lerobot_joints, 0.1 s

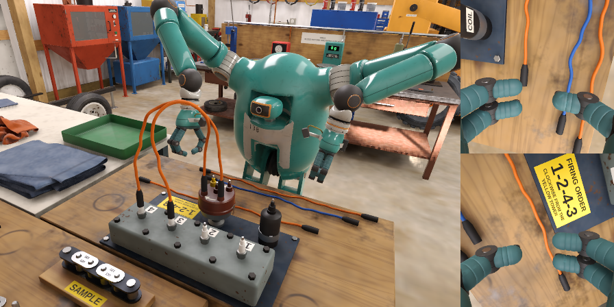R joints 139 59 -134 121 -76 39 -89, 437 -157 140, 23 9 -97, 92 -33 19, 28, tips 0 -23 129, 12 22 130, -12 22 130. L joints 131 87 -124 131 -81 52 -117, 385 242 147, 19 -15 -97, -98 -6 -18, 28, tips 0 23 130, 12 -22 131, -12 -22 131. Torso joints 478. Base. Camera 1149 331 576, -81 -38 -44, -45 89 4
{"right_j1.pos": 139.3, "right_j2.pos": 59.0, "right_j3.pos": -133.9, "right_j4.pos": 120.9, "right_j5.pos": -76.4, "right_j6.pos": 38.7, "right_j7.pos": -89.3, "right_grip.pos": 22, "right_thumb_x.pos": 0.0, "right_thumb_y.pos": -22.8, "right_thumb_z.pos": 129.3, "right_index_x.pos": 11.5, "right_index_y.pos": 21.8, "right_index_z.pos": 130.4, "right_middle_x.pos": -11.5, "right_middle_y.pos": 22.0, "right_middle_z.pos": 130.3, "left_j1.pos": 130.7, "left_j2.pos": 87.1, "left_j3.pos": -124.2, "left_j4.pos": 130.5, "left_j5.pos": -81.0, "left_j6.pos": 52.5, "left_j7.pos": -117.2, "left_grip.pos": 22, "left_thumb_x.pos": 0.0, "left_thumb_y.pos": 23.0, "left_thumb_z.pos": 129.8, "left_index_x.pos": 11.5, "left_index_y.pos": -21.7, "left_index_z.pos": 130.8, "left_middle_x.pos": -11.5, "left_middle_y.pos": -21.7, "left_middle_z.pos": 130.8, "t1.pos": 477.6, "forward.pos": 0.0, "left.pos": 0.0, "turn_left.pos": 0.0}

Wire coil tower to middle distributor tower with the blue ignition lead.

{"right_j1.pos": 134.0, "right_j2.pos": 50.2, "right_j3.pos": -125.6, "right_j4.pos": 120.3, "right_j5.pos": -76.0, "right_j6.pos": 51.1, "right_j7.pos": -87.3, "right_grip.pos": 22, "right_thumb_x.pos": 0.0, "right_thumb_y.pos": -23.2, "right_thumb_z.pos": 129.2, "right_index_x.pos": 11.5, "right_index_y.pos": 22.1, "right_index_z.pos": 130.2, "right_middle_x.pos": -11.5, "right_middle_y.pos": 22.0, "right_middle_z.pos": 130.4, "left_j1.pos": 127.3, "left_j2.pos": 82.9, "left_j3.pos": -124.1, "left_j4.pos": 131.9, "left_j5.pos": -88.1, "left_j6.pos": 60.8, "left_j7.pos": -112.3, "left_grip.pos": 22, "left_thumb_x.pos": 0.0, "left_thumb_y.pos": 23.7, "left_thumb_z.pos": 129.7, "left_index_x.pos": 11.5, "left_index_y.pos": -21.6, "left_index_z.pos": 130.7, "left_middle_x.pos": -11.5, "left_middle_y.pos": -21.8, "left_middle_z.pos": 130.7, "t1.pos": 478.1, "forward.pos": -0.1, "left.pos": 0.0, "turn_left.pos": 0.0}
